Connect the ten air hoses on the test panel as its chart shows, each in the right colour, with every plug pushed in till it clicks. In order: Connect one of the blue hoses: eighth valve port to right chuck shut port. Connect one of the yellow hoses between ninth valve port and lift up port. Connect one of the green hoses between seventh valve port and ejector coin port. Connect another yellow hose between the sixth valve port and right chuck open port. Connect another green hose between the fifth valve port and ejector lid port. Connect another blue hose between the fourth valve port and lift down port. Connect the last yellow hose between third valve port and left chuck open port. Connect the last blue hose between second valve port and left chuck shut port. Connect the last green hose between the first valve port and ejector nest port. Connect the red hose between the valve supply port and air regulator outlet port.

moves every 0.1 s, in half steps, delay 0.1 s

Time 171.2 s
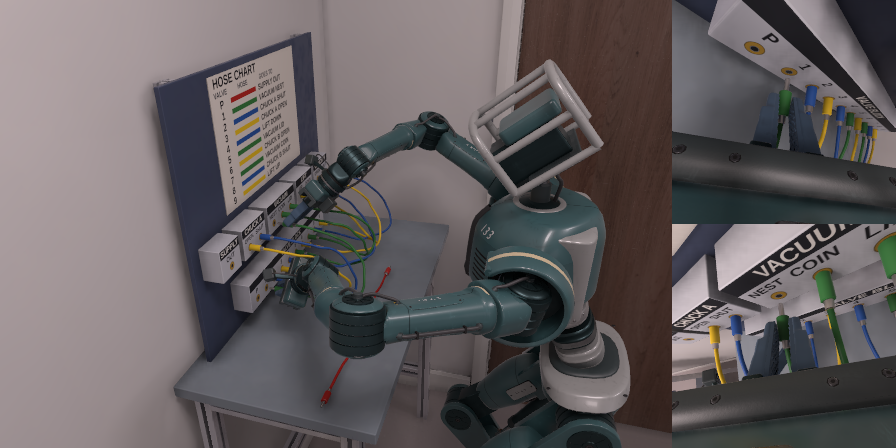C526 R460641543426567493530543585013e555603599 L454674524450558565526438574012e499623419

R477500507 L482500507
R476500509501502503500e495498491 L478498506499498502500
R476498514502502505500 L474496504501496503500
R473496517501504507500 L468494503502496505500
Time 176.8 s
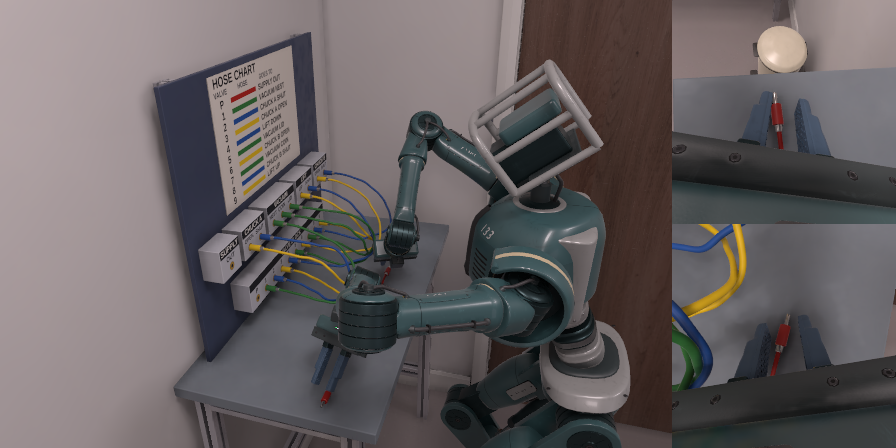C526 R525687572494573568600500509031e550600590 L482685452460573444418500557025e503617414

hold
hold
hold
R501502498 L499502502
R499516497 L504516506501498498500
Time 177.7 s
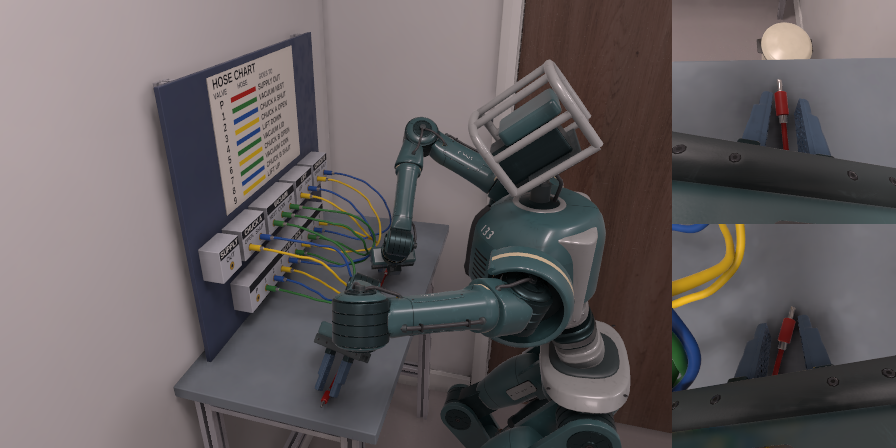C526 R524694572493573568600500510031e547605589 L483692453462573444417500557025e500620417

L500506500
R498500499500500500500
R500500500500500500487 L500500500501500498474
hold
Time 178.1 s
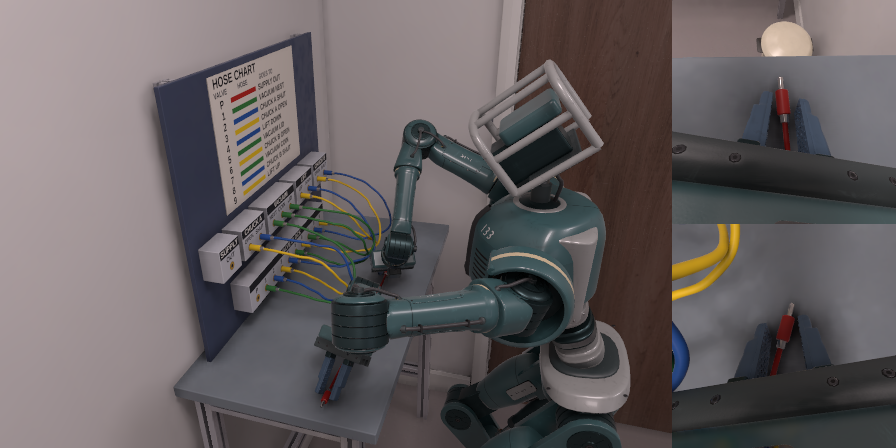C526 R524694571493573568600500510028e546605588 L483693453462573444418500557021e500621417

hold
hold
R500500500500500500491
R500500500500500500491
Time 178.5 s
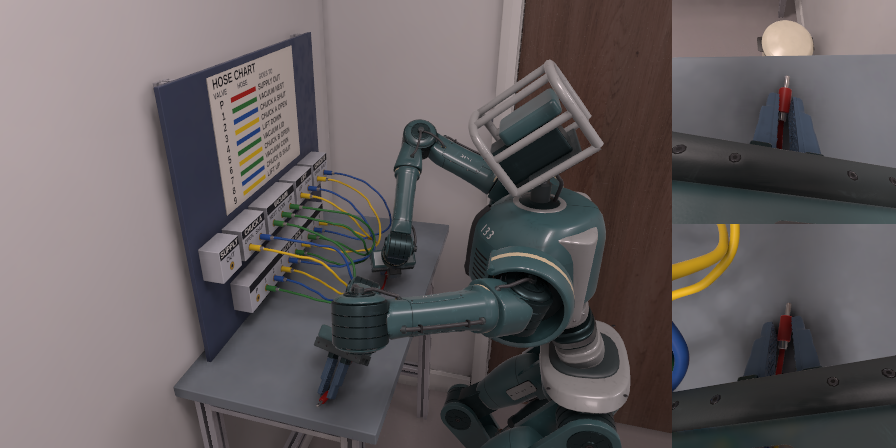C526 R524694571493573568600500510013e546605588 L483693453462574444417500556012e500621417

R500502500500500500494
R500502500500500500493
R500502500501500498494
hold
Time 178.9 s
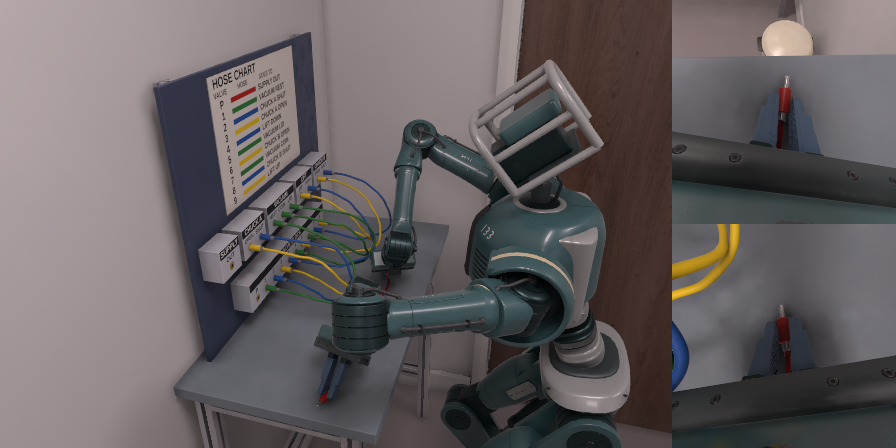C526 R524694571493573568600500510013e546605588 L483693453462574444417500556012e500621417

hold
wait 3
R502480501 L503480499
R507456499 L505456498
R521432492 L508434497
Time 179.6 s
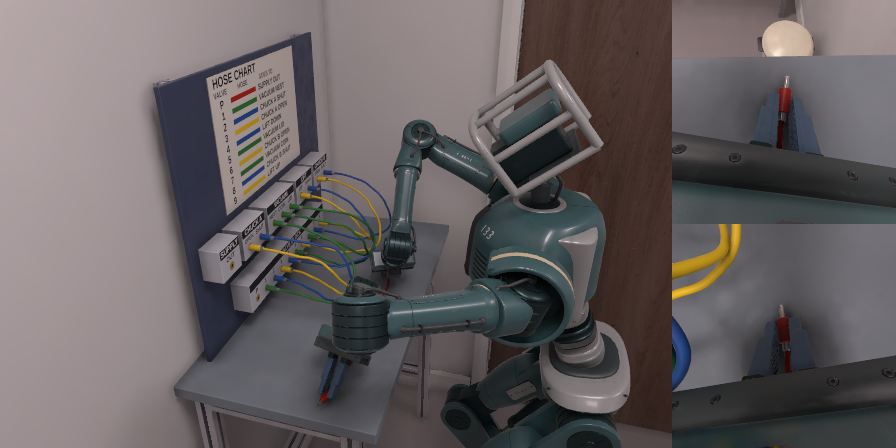C526 R524690571494573568600500510013e548602589 L483689453462574444418500557012e501619415

R533420484e537442505 L510426498
R536416479499496502500 L504432502503508503500
R530420472498492505500 L494442504507516503500
R517428466495490507500 L486454507511524505500
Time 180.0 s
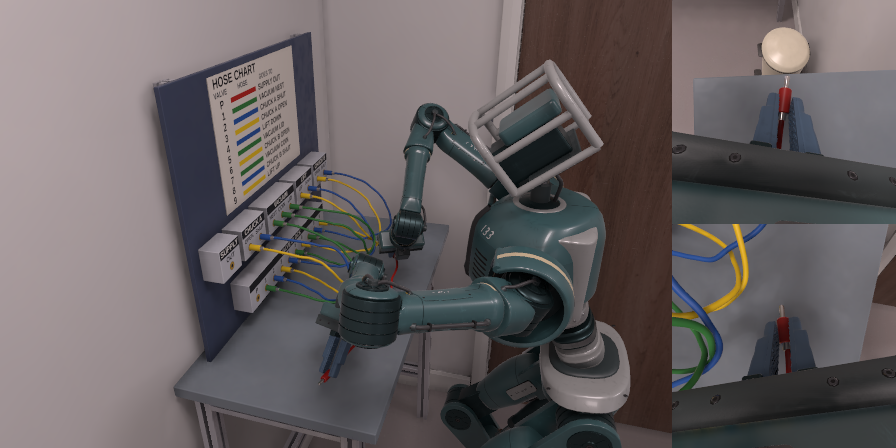C526 R530675567491574567599501512013e556591590 L484676453459574447420498560012e506613410

R505432465494486508500 L478464510515528505500
R492436464493482510500 L472472514517532505500
R483440460491480511500 L469478517517534505500
R472444459488480512500e526478496 L465486520517534505500
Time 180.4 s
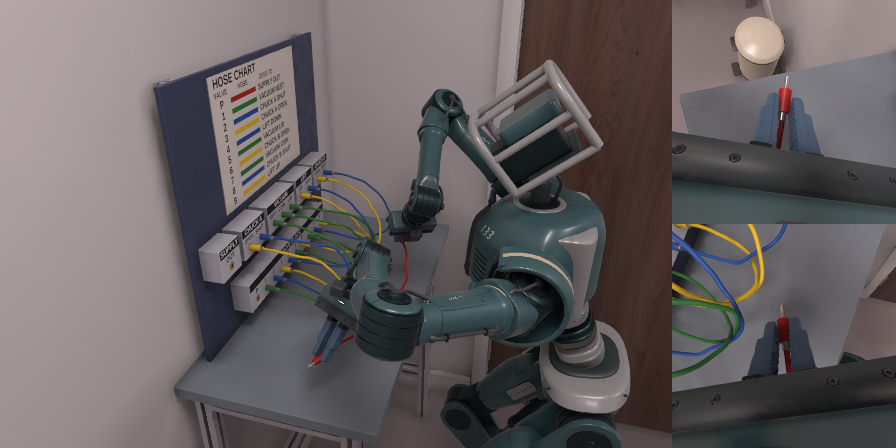C526 R530659558476576560596510525013e563584590 L479668456446578469437487577012e512613400

R464448458490476513500 L462490522519532506500
R456452457489474515500 L459496524519532506500
R449454456486474516500 L458500525519534506500
R445456456486472516500 L457502527519534506500e527522468
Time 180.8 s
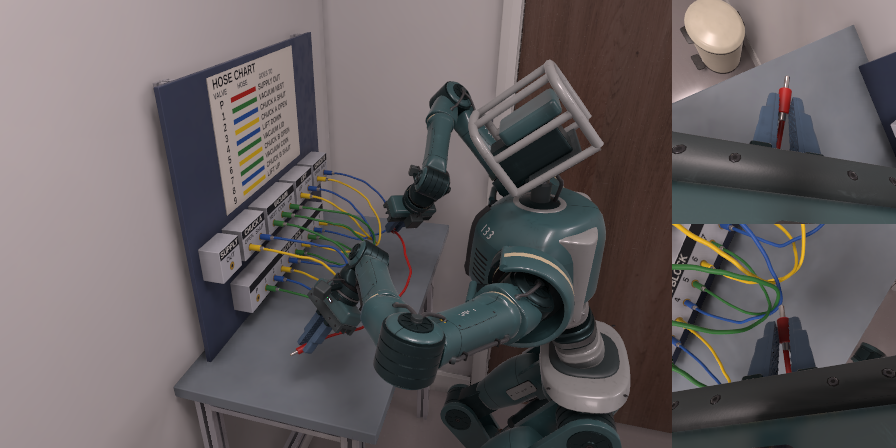C526 R522649550461577550590521538013e567582590 L471667461438578491455475586012e518619391

R439458456486470518500 L457502529519534506500
R434464456486470518500 L457504533518534508500
R432466457486470518500 L459508539519534506500
R429468458486470518500e492512508 L460510541519536506500
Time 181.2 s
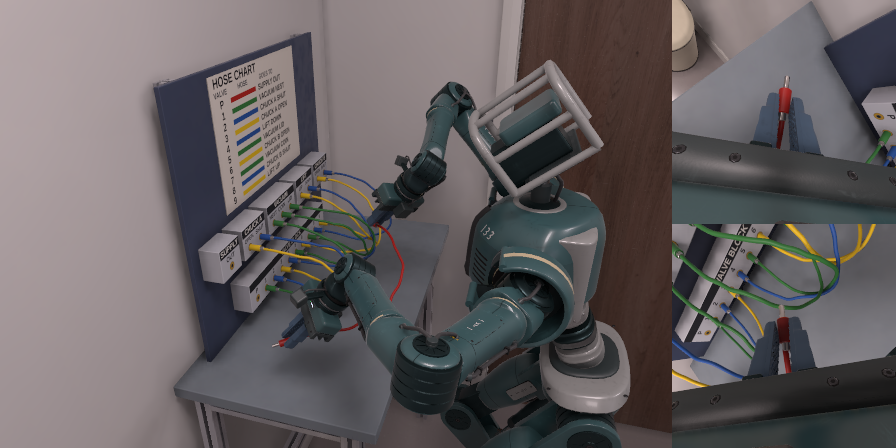C526 R509641541443576532577536553013e566584593 L462667468436574517479461590012e521623387

R427472457486472518500 L463508545519536506500
R426476461486472518500 L467510549519534506500
R426478461486472518500 L471510555519534506500
R428480464486472516500 L479510563517532505500
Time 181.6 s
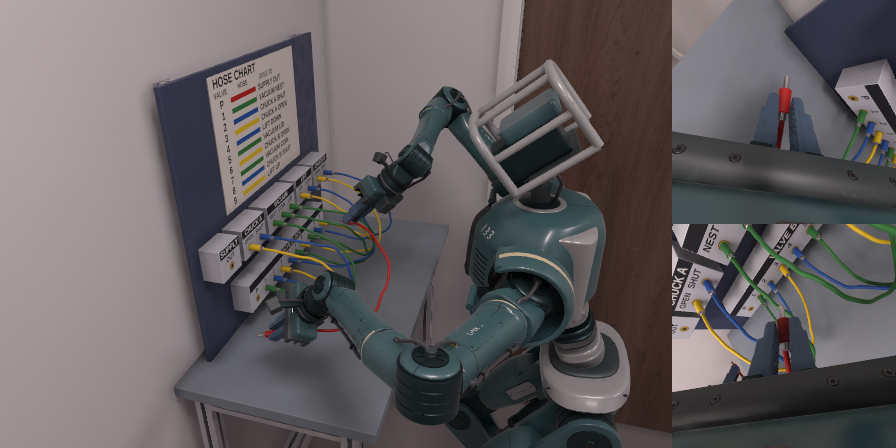C526 R493635532429569511559550563013e563588594 L455669478440567543504448586012e520625388

R430484465488474517500 L485510570516530503500
R430486469489476515500 L490512577514526502500e465492535
R434488471488476512500 L499510582512522503500e458494545
R442488472488478512500 L508508591507512503500e454494554
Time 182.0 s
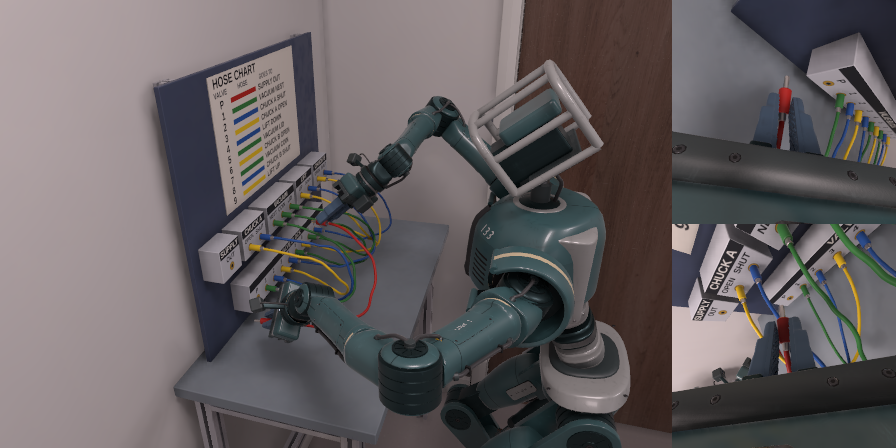C526 R476631525421561489538562568013e558594595 L452671495450559563524439576012e513625395

R447490477490482513500e483522499 L515510594504504502500
R454494480492484509500 L517508580
R463494484494486508500 L512504558
R481496489 L507504529
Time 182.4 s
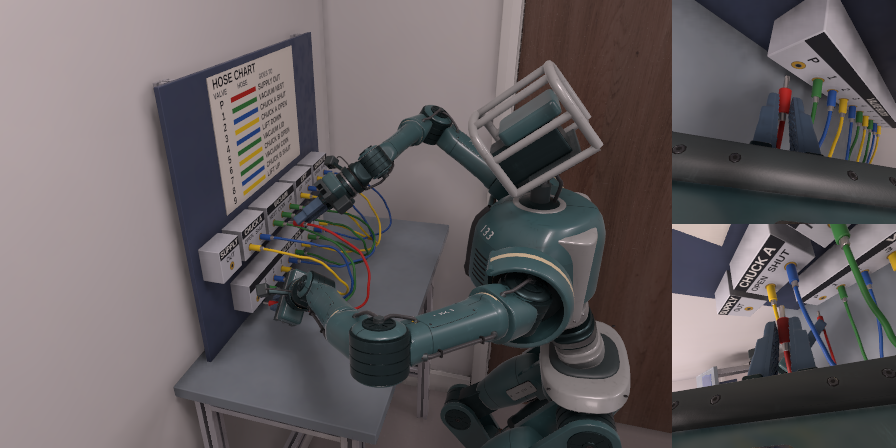C526 R467630521419554477526568568013e554599595 L455673510451558565526438574012e504625407

hold
L500498500
hold
hold
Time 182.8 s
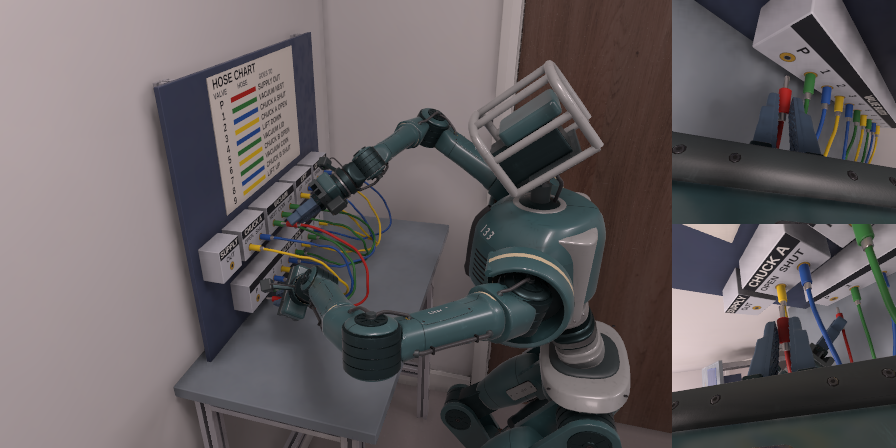C526 R465629520419553475524569568013e554599595 L455673513451558565526438574012e504625408

hold
hold
hold
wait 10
L489502500500502500500
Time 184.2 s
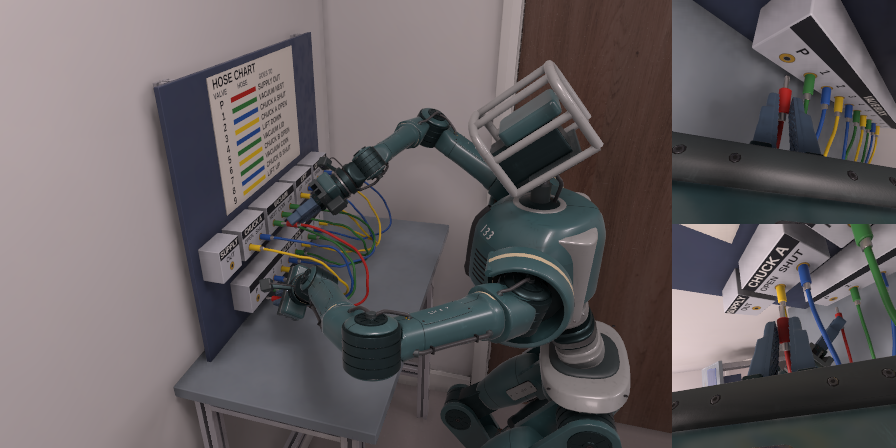C526 R465629520419553475524569568013e554599595 L455673513451558565526438574012e504625408

L478504499501504503500
L475504502
L476504505
L477500507
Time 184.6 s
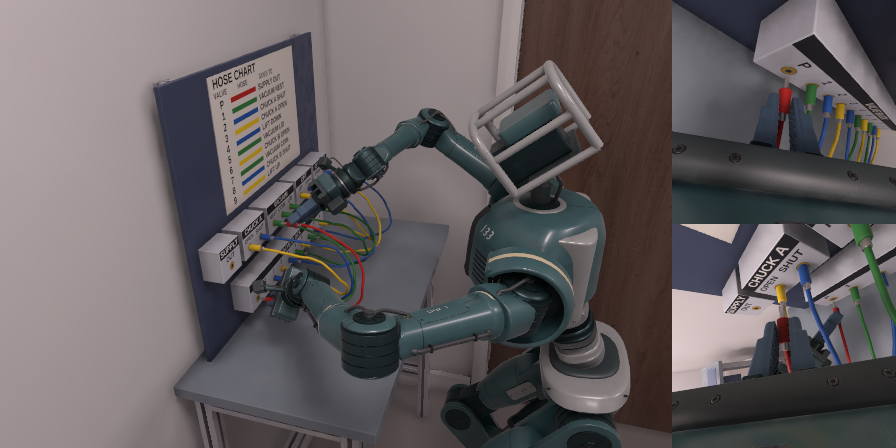C526 R465629520419553475524569568013e554599595 L450674513451557566528438573012e503625409

L477500507
L473498506501498503500
L470496504502494505500
L469494502501494507500
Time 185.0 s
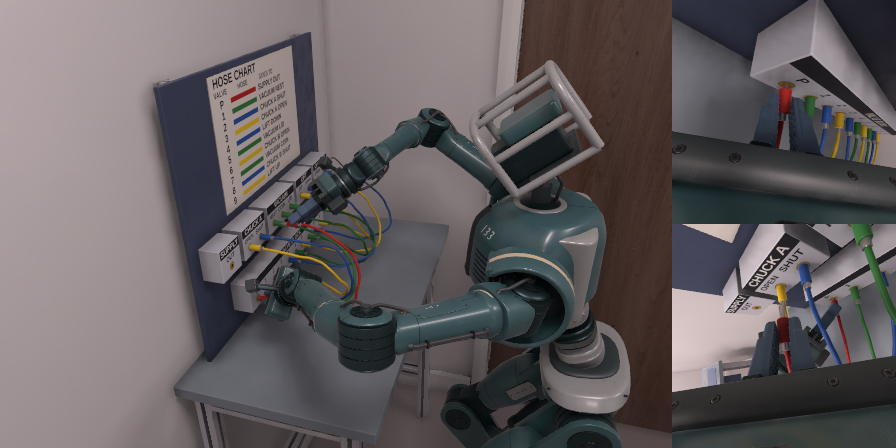C526 R466629520419553475524569568013e554599595 L447674515451556566528438573012e502625412

L464492502503494508500
hold
hold
L484496502499498502500
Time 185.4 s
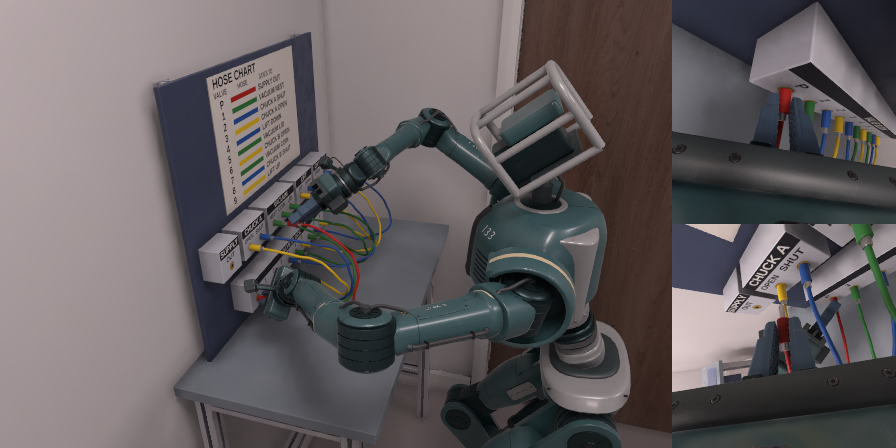C526 R466629520419553475524569568013e554599595 L446673515450556566528438573012e502625412

L495500502498500499500
L497500501500500500500
L497500501500500500500
hold
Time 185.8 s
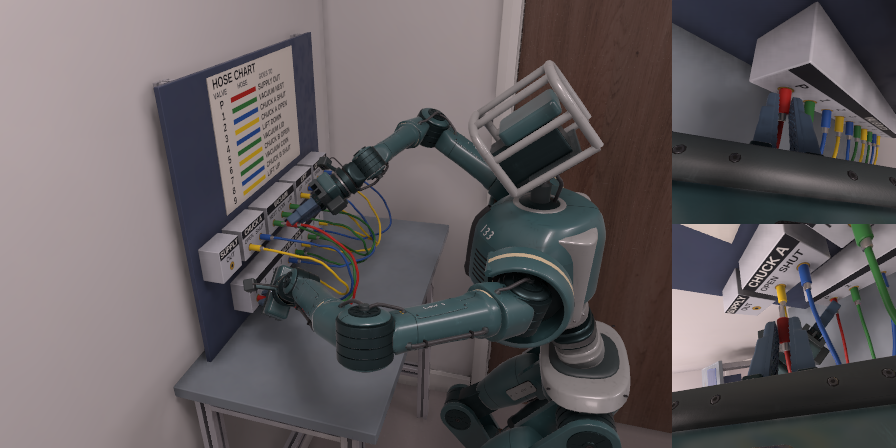C526 R465629520419553475524569568013e554599595 L446673515451557566528438574012e502624412

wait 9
L500500500
hold
hold
hold
L500500500500500500510
hold
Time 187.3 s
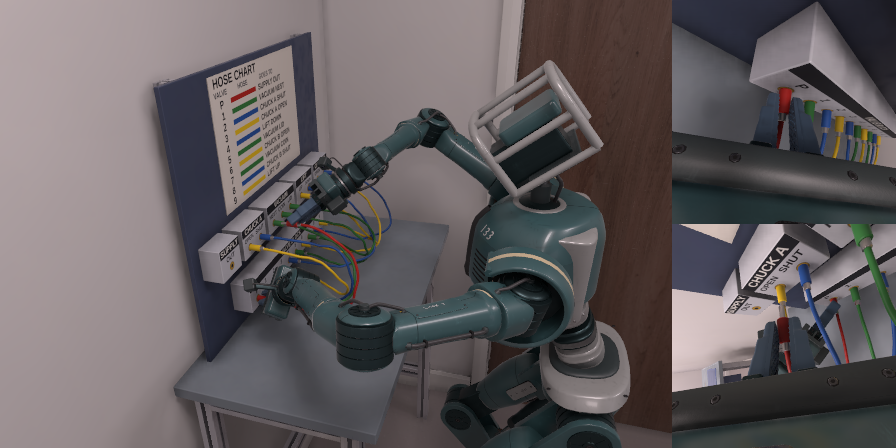C526 R465629520419553475524569568013e554599595 L446673515451557566528438574012e502624412

hold
hold
R498500499
R487504470 L494492493
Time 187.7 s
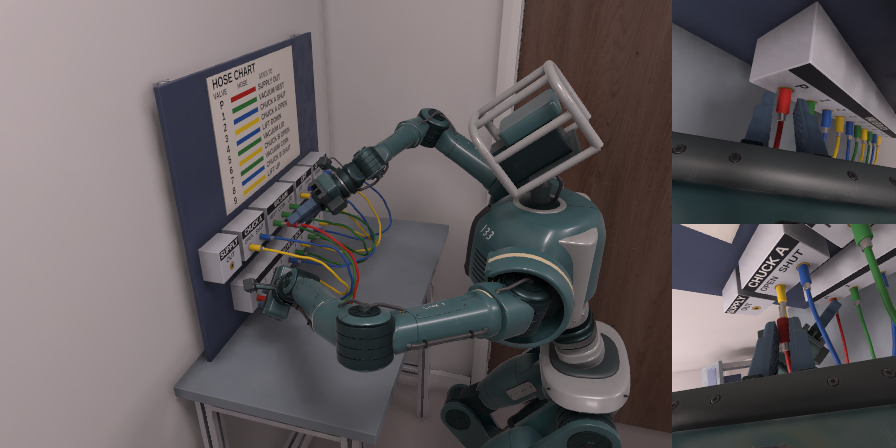C526 R465629520419553475524569568013e554599595 L446673515451557566528438574022e502624412

R468510429 L488480482
R457516400 L480488456
R454518397 L475508432
R453520407 L475518417
